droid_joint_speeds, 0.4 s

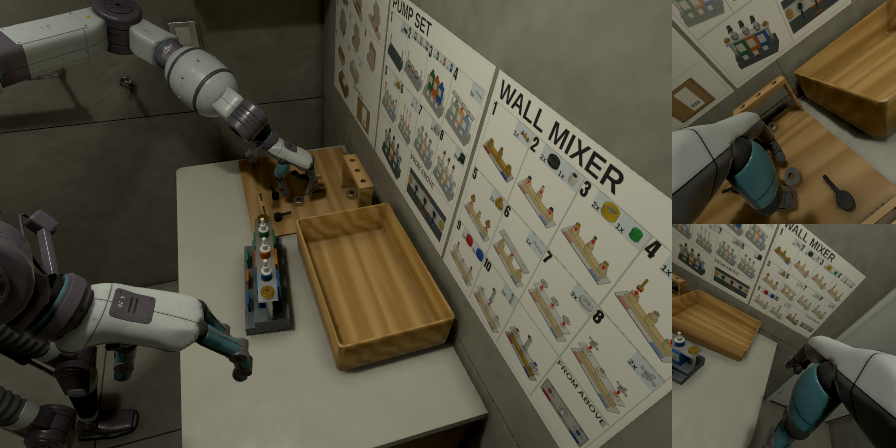R joints 62 60 -17 125 61 -99 38, 613 -354 1210, 1 0 -100, 100 0 1, 119, tips 21 -14 152, 30 130 154, 6 130 154. L joints 108 57 -110 99 52 -48 64, 780 320 937, 0 0 -100, -100 -5 0, 26, tips 21 -26 153, 22 -90 155, 8 -55 93. Torso joints 513. Camera 765 -637 1711, 10 72 -69, 99 -11 2

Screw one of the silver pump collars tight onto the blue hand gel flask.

[-0.01, 0.00, 0.00, 0.00, 0.00, 0.00, 0.00, 0.00, 0.000, 0.000, 0.000, 0.000, 0.000, 0.000, 0.000, 0.000, 0.000, -0.06, -0.03, -0.01, -0.04, -0.08, 0.03, 0.05, 0.78, 0.000, 0.000, 0.000, 0.000, 0.000, 0.000, 0.000, 0.000, 0.000, 0.001]
